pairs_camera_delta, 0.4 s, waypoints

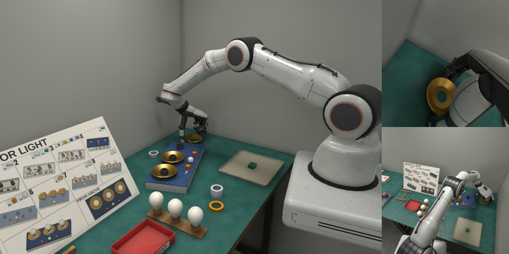R 6 50 1407, 3 93 37, 71 -28 65, 97, tips 21 6 177, 34 124 178, 9 125 178, -14 59 84, -31 57 77. Base. Camera 594, -1 -93 -37

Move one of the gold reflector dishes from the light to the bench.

position x=-1 y=-5 z=-2 rotation rx=+0.1 ry=+0.0 rz=-0.1 grip=+13 thumb thumb_x=+0 thumb_y=-6 thumb_z=+0 index index_x=+0 index_y=+7 index_z=+0 middle middle_x=+0 middle_y=+7 middle_z=+0 ring ring_x=+0 ring_y=-3 ring_z=+6 little little_x=+0 little_y=+0 little_z=+3 | base forward=+0 left=+1 turn_left=+0.0
